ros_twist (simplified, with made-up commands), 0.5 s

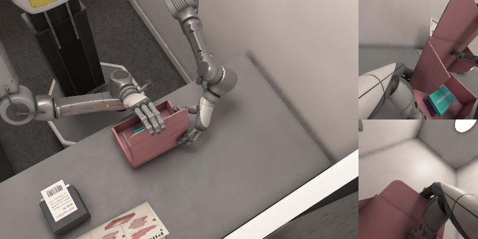R 608 6 1088, 96 -10 -26, 26 -3 97, 81, tips 11 3 134, 25 100 135, 6 99 136, -12 99 131. L 585 111 929, -42 -65 -63, -90 40 18, 104, tips 9 11 133, 25 -112 135, 6 -112 136, -12 -113 132. Base. Camera 958 -236 2170, -29 27 -92, 59 80 5

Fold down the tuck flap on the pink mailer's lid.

right_twist: {linear: {x: -0.048, y: 0.004, z: -0.023}, angular: {x: -0.02, y: -0.22, z: 0.00}}
right_gripper: {position: 0.080}
right_thumb: {thumb_x: 0.000, thumb_y: 0.000, thumb_z: 0.000}
right_index: {index_x: 0.000, index_y: 0.000, index_z: 0.000}
right_middle: {middle_x: 0.000, middle_y: 0.000, middle_z: 0.000}
right_ring: {ring_x: 0.000, ring_y: 0.000, ring_z: 0.000}
left_twist: {linear: {x: 0.000, y: 0.000, z: 0.000}, angular: {x: 0.00, y: 0.00, z: 0.00}}
left_gripper: {position: 0.103}
left_thumb: {thumb_x: 0.000, thumb_y: 0.000, thumb_z: 0.000}
left_index: {index_x: 0.000, index_y: 0.000, index_z: 0.000}
left_middle: {middle_x: 0.000, middle_y: 0.000, middle_z: 0.000}
left_ring: {ring_x: 0.000, ring_y: 0.000, ring_z: 0.000}
cmd_vel: {linear: {x: 0.000, y: 0.000}, angular: {z: 0.000}}
